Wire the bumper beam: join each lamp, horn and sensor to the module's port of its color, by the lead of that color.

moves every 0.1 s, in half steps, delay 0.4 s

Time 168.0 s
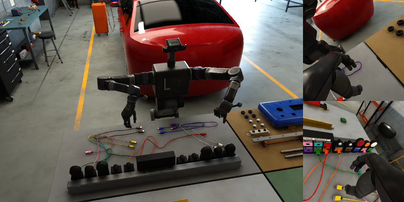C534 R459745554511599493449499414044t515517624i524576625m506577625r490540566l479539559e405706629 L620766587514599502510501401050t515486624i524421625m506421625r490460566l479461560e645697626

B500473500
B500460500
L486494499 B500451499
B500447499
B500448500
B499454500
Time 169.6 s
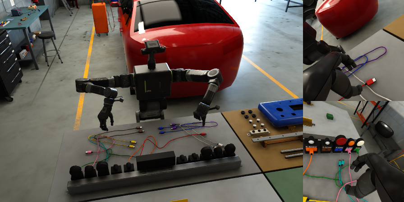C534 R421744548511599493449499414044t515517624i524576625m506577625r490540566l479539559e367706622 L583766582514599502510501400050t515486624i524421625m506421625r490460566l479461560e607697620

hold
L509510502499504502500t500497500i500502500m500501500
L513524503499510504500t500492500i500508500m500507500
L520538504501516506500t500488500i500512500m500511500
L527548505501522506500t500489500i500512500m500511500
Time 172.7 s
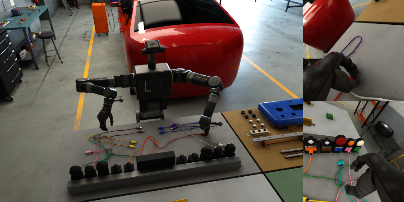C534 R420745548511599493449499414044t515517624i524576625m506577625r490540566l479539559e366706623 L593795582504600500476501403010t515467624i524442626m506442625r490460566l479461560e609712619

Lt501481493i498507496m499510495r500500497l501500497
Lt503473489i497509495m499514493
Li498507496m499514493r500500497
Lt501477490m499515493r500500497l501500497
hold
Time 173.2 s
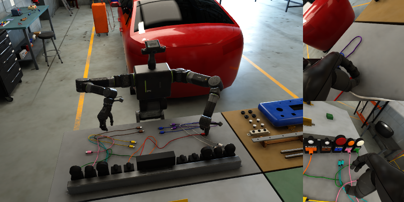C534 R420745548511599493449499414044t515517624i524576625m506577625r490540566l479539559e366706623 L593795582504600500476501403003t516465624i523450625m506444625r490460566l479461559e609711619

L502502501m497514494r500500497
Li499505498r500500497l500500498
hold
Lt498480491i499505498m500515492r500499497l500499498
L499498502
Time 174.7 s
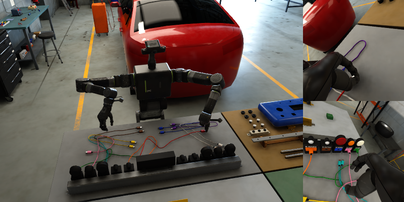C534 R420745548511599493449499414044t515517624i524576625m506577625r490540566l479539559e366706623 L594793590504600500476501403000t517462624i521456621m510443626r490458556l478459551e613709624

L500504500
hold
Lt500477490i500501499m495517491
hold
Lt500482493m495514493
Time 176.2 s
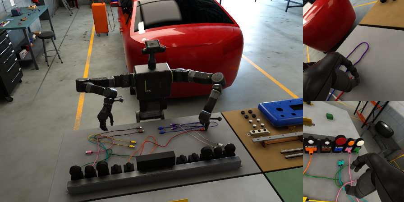C534 R420745548511599493449499414044t515517624i524576625m506577625r490540566l479539559e366706623 L594793594504600500476501403004t515466624i521454621m511440626r490457556l478458551e616709628

L464460499500468490500r500502503l501502503e486476489
L476474501499478494500t500501500m498499500r500501503e491486492
L489488501500488497500i500499500r500500502l500501502e495494496
Ll500500501
L502498501r500499501
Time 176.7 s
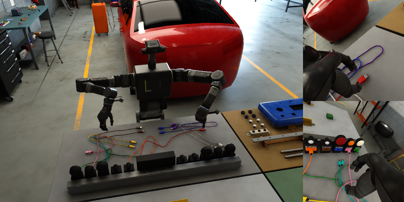C534 R420745548511599493449499414044t515517624i524576625m506577625r490540566l479539559e366706623 L587782594512599500500500400042t515482624i523426625m508424625r490460562l479460555e615704627

Lr500499501l500499501
Lr500499501
L504512501t500495500i500504500m500505500r500499501l500499501
L510534500500498500500
L514552501t500495500m500505500
L514558501500498500500t500496500i500504500m500505500
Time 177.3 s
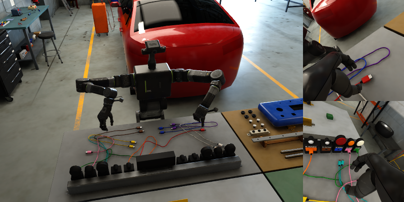C534 R420745548511599493449499414044t515517624i524576625m506577625r490540566l479539559e366706623 L584779594514599502508500400044t515483624i524424625m506423625r490460565l479461558e613702626

L509554502t500496500m500505500
L504540501t500496500i500504500m500505500
L502522501t500496500i500504500m500505500
L500508503t500496500m500505500
Lt500496500i500504500m500505500
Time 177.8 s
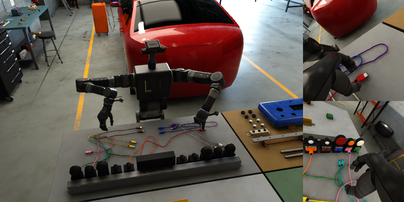C534 R420745548511599493449499414044t515517624i524576625m506577625r490540566l479539559e366706623 L587789594514599502509501400033t515477624i524429625m506429625r490459566l479461559e613707624

Lt500496500i500504500m500505500
L502500501t500496500m500506500
Lt500496500i500504500m500506500
L502506501t500501500i500504501m500500499
L500510500i500504500
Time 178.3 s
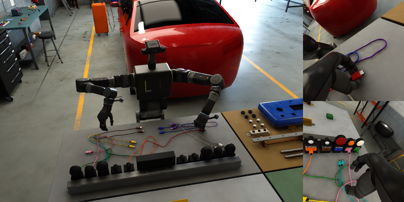C534 R420745548511599493449499414044t515517624i524576625m506577625r490540566l479539559e366706623 L587795594514599502509501400021t515472624i524434625m506437626r490459566l479461559e613710623

hold
L501504498t500493498i500501499m500503500
Lt500489498i499503499m500506500r500500498l500500498
L502502501t500485496i499505498m500507499r500500497l501500497
Lt501487497
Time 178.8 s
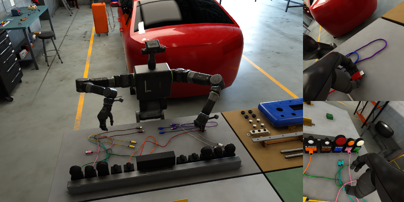C534 R420745548511599493449499414044t515517624i524576625m506577625r490540566l479539559e366706623 L587795594514599502509501400016t515471625i524440626m506441625r490459566l479461559e613710623

Lr500500497l501499497
Lr500500497
L503502500t501484495i499506498m499507497l500500498
L503496500t502476491i498511496m499511495r499500497l500500498
L503486500t502472489i498512495m499513494l500500498
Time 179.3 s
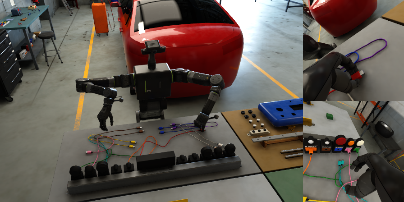C534 R420745548511599493449499414044t515517624i524576625m506577625r490540566l479539559e366706623 L587795594514599502509501400014t515469624i524440625m507441625r491459563l479461557e613710623

L500462500500502500500i498513495r500499497l500499498
Re500500500 L497436497498508499500r500499498l500499498e501464508
L495414491496522499500r500499498e495452506
L494402485496534499500e491446505
L491398480497548497500
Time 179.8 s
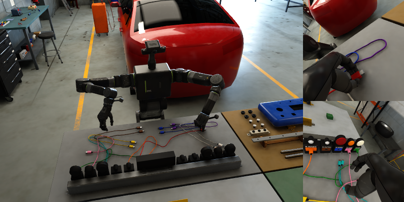C534 R420745548511599493449499414044t515517624i524576625m506577625r490540566l479539559e366706623 L587794594514599502509501400012t516468624i523440625m506441625r490460559l479460553e613710624

L487404471495556496500r500499499l500499499
L483426458495558496500
L477446440497560497500
L471472422500560497500
L467488408500558497500
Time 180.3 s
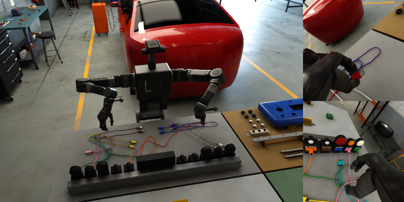C534 R420745548511599493449499414044t515517624i524576625m506577625r490540566l479539559e366706623 L586773590515599496485498401012t515468624i524440625m507441625r490459557l478459551e612698626

L467500405500558497500e438492449
L468504406500558497500e445498457
L472516417501558498500e454504465
L476532431503558500500e467518470
L484548450503558500500e483520480
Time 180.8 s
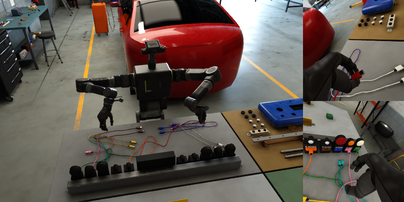C534 R420745548511599493449499414044t515517624i524576625m506577625r490540566l479539559e366706623 L579761573512598486437497422012t515468624i524440625m507441625r490458556l478458551e601692617

L490556465504552501500
L497548479504540501500
L499534489503526500500
L500516497
L500506500500504500500
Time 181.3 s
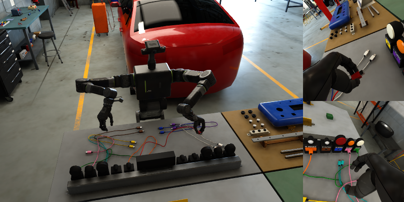C534 R420745548511599493449500414044t515517624i524576625m506577625r490540566l479539559e366706623 L571767552506599485407500464012t515468624i524440625m507441625r490458556l478458551e590694608

hold
hold
L502498504
L503500500
L505504491
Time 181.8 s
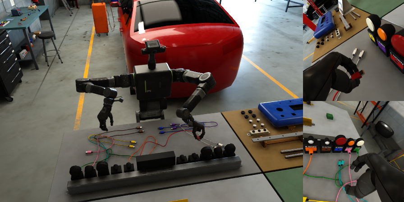C534 R420745548511599493449499414044t515517624i524576625m506577625r490540566l479539559e366706623 L570774549503599487401501485012t515468624i524440625m507441625r490458556l478458551e590697607

L506514477500504500500
L510524459
L512530448498506499500
L513534441500506497500t504473490m499514494r499499500
L510530444500506497500
L511524452
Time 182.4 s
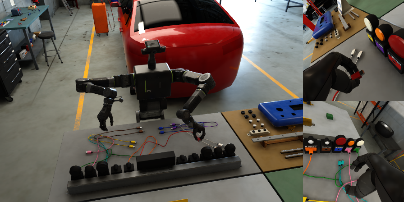C534 R420745548511599493449499414044t515517624i524576625m506577625r490540566l479539559e366706623 L571777545503599487401501486012t515468624i524440625m507441625r490458556l478458551e588700605

L510514466498504499500
L505506481
L502502491
hold
L502498501
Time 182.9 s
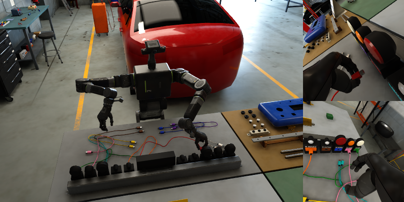C534 R420745548511599493449500414044t515517624i524576625m506577625r490540566l479539559e366706623 L574785531504599487401502490012t516468624i524440625m507442625r490457556l478458551e580709599

hold
hold
L503498497
L503498490499502502500
L503498484499506502500
L505498481500506500500
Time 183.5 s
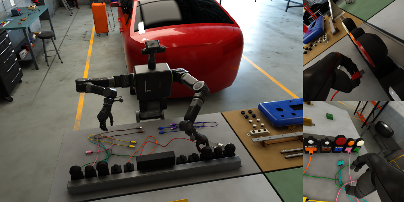C534 R420745548511599493449499414044t515517624i524576625m506577625r490540566l479539559e366706623 L574785529504599487400503491012t516468624i524440625m507442625r490457556l478458551e579709599

L504498483
L503500484
L503500490t502473489e494520495
L502498494e500514500
Le502506501
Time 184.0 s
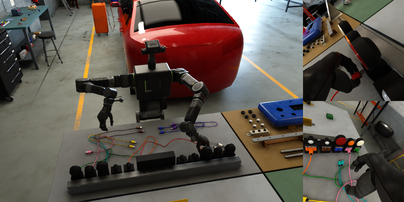C534 R420745548511599493449499414044t515517624i524576625m506577625r490540566l479539559e366706623 L575785524503599487400502494012t516468624i524440625m507442625r490457556l478458551e577711598

hold
L501496498
hold
L501496498
L500496497497500500500
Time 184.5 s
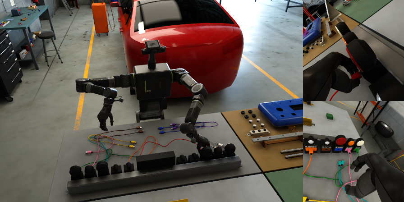C534 R420745548511599493449499414044t515517624i524576625m506577625r490540566l479539559e366706623 L575786523503599487400502494012t516468624i524440625m507442625r490457556l478458551e576714597

L501498496494500501500
L499498494
L499496494
L500496497502502501500
L500496500
L500496503
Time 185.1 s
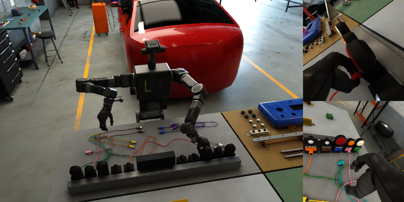C534 R420745548511599493449499414044t515517624i524576625m506577625r490540566l479539559e366706623 L575786522503599485400502494012t516468624i524440625m507442625r490457556l478458551e576714597

L500496503500500500500
hold
hold
Lt501480493i499509497m498510495
Lt500493498i499503499m499504498
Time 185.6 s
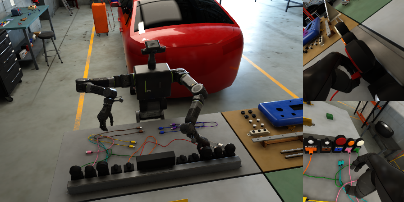C534 R420745548511599493449500414044t515517624i524576625m506577625r490540566l479539559e366706623 L575786522503599487400502495012t516468624i524440625m507442625r490457556l478458551e576714597

Lt500501500i500499500m500499500
Lt500501500i500499500m501499500
Lt500502500i500499500m501498500
Lt500502500i500498500m500498500
L502498501t500504500i500496500m500494500r500501501l500501501
Lt499502500i500495500r500500503l501503503
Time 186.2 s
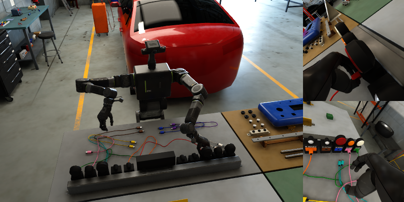C534 R420745548511599493449499414044t515517624i524576625m506577625r490540566l479539559e366706623 L575786522503599487400502495014t516469625i524439625m506441626r490457556l478458551e576714597

Li500498500r500501504l500501504
Lm499499500r500501507l501502504
Lr500502506l501501505
Ll501501504
Lr500501503
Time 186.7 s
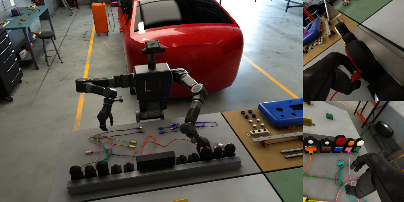C534 R420745548511599493449500414044t515517624i524576625m506577625r490540566l479539559e366706623 L575786522503599487400502495024t516473625i524433626m507434626r490458558l478460552e576714597

Ll500500502
hold
L501498508500498500500
L499498517500496500500
L497498529499492502500
L496500536499488502500
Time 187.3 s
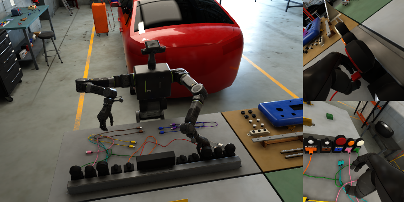C534 R420745548511599493449499414044t515517624i524576625m506577625r490540566l479539559e366706623 L575786522503599487400502495024t515473625i524434625m506434626r490460566l479461559e576714597

L498500534500488503500
L498500527500492503500
L499500517
L499498507500498500500
hold
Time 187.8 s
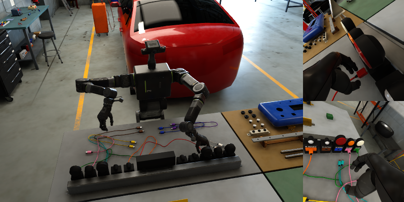C534 R420745548511599493449499414044t515517624i524576625m506577625r490540566l479539559e366706623 L574786528503599486401501488024t515473625i524434625m506434626r490460566l478461559e579712598

L502498501
hold
Lt500494500i500505500m500506500
L502500501
L500500500i500506500m500506500
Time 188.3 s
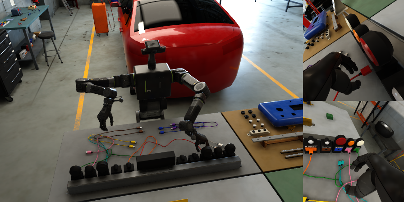C534 R420745548511599493449500414044t515517624i524576625m506577625r490540566l479539559e366706623 L573786531503599486401501485024t515473625i524434625m506434626r490460566l478461559e581712599

L501500498t500495500i500506500m500506500
Lt500495500i500506500m500506500
Lt500495500i500506500m500506500
L503498500t500495500i500506500m500506500
L503498497t499495500m500506500
L502498491t500494499i499501499m500507499
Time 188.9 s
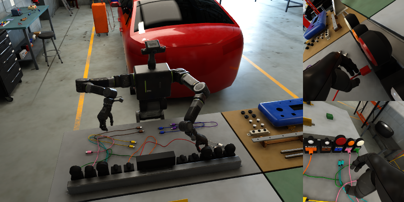C534 R420745548511599493449499414044t515517624i524576625m506577625r490540566l479539559e366706623 L573787530503599487401501485009t515466625i524442626m506442626r490460566l478461559e580712599

L504498485t500491499
L504496480t501489497i498507498m500505497
L505494475t504474490i497515495m499511493r500499498l501499498
L505494475t506462480i495521491m498518488r500500497
L504496477t507458476i495523489m497519487l501499497
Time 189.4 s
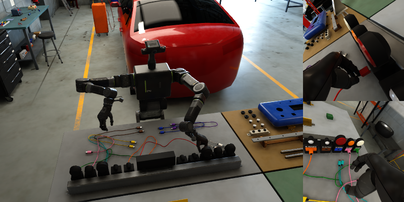C534 R420745548511599493449499414044t515517624i524576625m506577625r490540566l479539559e366706623 L573787529503599487401501485001t514463625i524445626m506449627r490460566l478461559e579713599

Lm496519488r500500497
Lt507462478r500500497l500500498
L496500492t507462478l500500498
L497500500r500500497l500500498
L497500503l500499498
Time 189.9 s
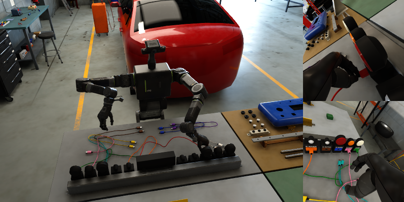C534 R420744549511599492449499414044t515517624i524576625m506577625r490540566l479539559e366706623 L575786527503599488401501484000t513458624i523449625m506452625r490460563l479460557e577714598

L497500503r500499497l500499498
Li495521490r500499497l500499498
Ll500499498
Lr500499498
R503498503500502500500t500497500i500503500m500503500 Lt506463479i494520490r500499499
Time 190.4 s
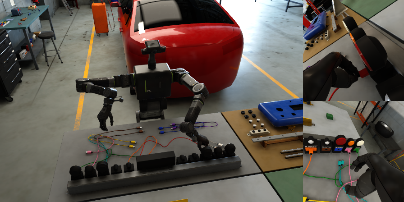C534 R420745548511599493449499414044t515517624i524576625m506577625r490540566l479539559e366706623 L574786527503599487401501485000t513457624i523449626m506452625r490460559l478460554e578713598

R506500505500508500500 Lt504476488i497510495m499507494r500500501l501501501
R511502512500516500500 L497500497t502504498i501488501m500487500r500501504l501501504
R522506521500532500500 Lt500524501i501479500m500475500r500501508l500501505
R532510527500546500500 Lt501529501i501479500m501476500l500501504
R539512532499554502500 Lt501526501i501479498m501479500
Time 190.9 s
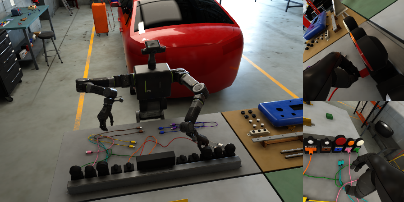C534 R420745548511599493448500415047t515516624i524578625m506578625r490540566l479539559e366706623 L574786528503599486401501484000t515457624i524449626m506451626r490458556l478458551e578713598

R542514534500556503500 L502496504t500510500i499491499m500492500r500500502l500500502
R542514534500558500500e558460439 L501480511t500502500i499497500r500500502l500500502
R540514536501560498500e567440447 L499460520t500498500i499502500m500501500
R539512535500558500500e574430455 L502436535500504500500i499502500
R539512535500558500500e578438459 L508420553500510500500l501500501
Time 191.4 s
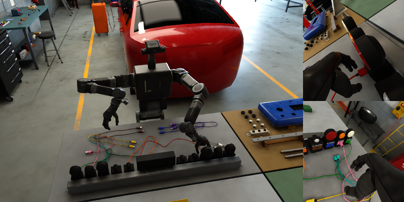C534 R427748554508599489421499438050t515514624i524579625m506580625r490540566l479539559e372702614 L574786527503599487401501485045t515484624i525423625m506424625r490460564l478460557e578713598

R539512535500560500500e576446464 L525416573500522500500
R539514535500560500500e571466465 L542424587502536501500
R540512533500558500500e563488464 L559428595502548501500l500501501
R540516533500558500500e554500467 L567436597502556501500
R539514532500558500500 L569440599502558501500
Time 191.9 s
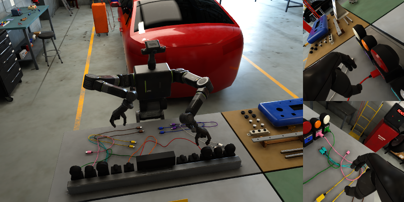C534 R437753563501599487400500492050t515514624i524579625m506580625r490540566l479539559e393685599 L576770537502599486400501493045t515483624i523424625m506423625r490460566l479460559e590700606

R537514533500558500500 L566440599502558501500
R536514532501558498500 L564442595500556500500
R536516532501560498500 L558446587500552500500
R534516531500558500500 L543460564500538500500
R534516531500558500500e522504489 L527474543501526498500
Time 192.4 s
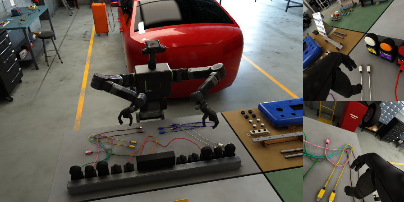C534 R447756570494599488408499538050t515514624i524579625m506580625r490540566l479539559e405684592 L590755560495599487406500535045t515483624i523424625m506423625r490460566l479461560e614692632

R534516528498558499500 L512486520
R534516528498558499500e504514493
R533516530501556498500e494524492 L497498500502500501500
R533514530501556498500e494518495
R533512530498556499500e493508499
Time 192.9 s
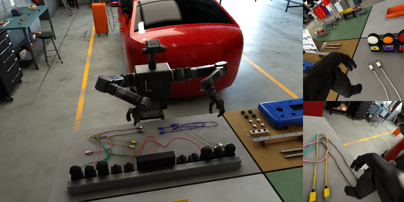C534 R457761579488599493440499580050t515514624i524579625m506580625r490540566l479539559e413686587 L603745577491599489425501566045t515483624i523424625m506423625r490460566l478461560e629702665

R531512528498552499500e492506501
R522510523501538498500 L499498502
R513508516501526498500
hold
R500500503498504499500
